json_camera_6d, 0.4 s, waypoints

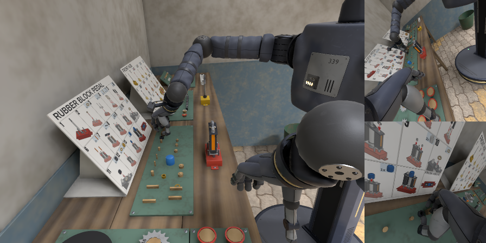R -86 52 900, 8 90 42, -67 -26 69, 14, tips 17 26 107, 17 68 108, 6 43 74, -10 41 66, -21 39 60. L 155 150 381, 6 91 42, 19 40 -90, 96, tips 15 12 123, 21 -106 124, 4 -106 125, -13 -107 122, -28 -104 102. Base. Camera 447, -7 -90 -42
{"right": {"position": [-0.086, 0.052, 0.900], "rotation": [-0.734, 0.335, -0.591, -0.675, -0.262, 0.690], "gripper": 0.014, "thumb": [0.017, 0.026, 0.107], "index": [0.017, 0.068, 0.108], "middle": [0.006, 0.043, 0.074], "ring": [-0.010, 0.041, 0.066], "little": [-0.021, 0.039, 0.060]}, "left": {"position": [0.155, 0.150, 0.381], "rotation": [0.979, -0.137, 0.152, 0.195, 0.398, -0.896], "gripper": 0.096, "thumb": [0.015, 0.012, 0.123], "index": [0.021, -0.106, 0.124], "middle": [0.004, -0.106, 0.125], "ring": [-0.013, -0.107, 0.122], "little": [-0.028, -0.104, 0.102]}, "base": [0.000, 0.000, 0.000]}

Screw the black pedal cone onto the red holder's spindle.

{"right": {"position": [-0.084, 0.074, 0.912], "rotation": [-0.735, 0.332, -0.592, -0.675, -0.264, 0.689], "gripper": 0.014, "thumb": [0.017, 0.026, 0.107], "index": [0.017, 0.068, 0.108], "middle": [0.006, 0.043, 0.074], "ring": [-0.010, 0.040, 0.066], "little": [-0.021, 0.039, 0.060]}, "left": {"position": [0.155, 0.150, 0.381], "rotation": [0.979, -0.137, 0.152, 0.195, 0.399, -0.896], "gripper": 0.096, "thumb": [0.015, 0.012, 0.123], "index": [0.021, -0.106, 0.124], "middle": [0.004, -0.106, 0.125], "ring": [-0.013, -0.107, 0.122], "little": [-0.028, -0.104, 0.102]}, "base": [0.000, 0.000, 0.000]}
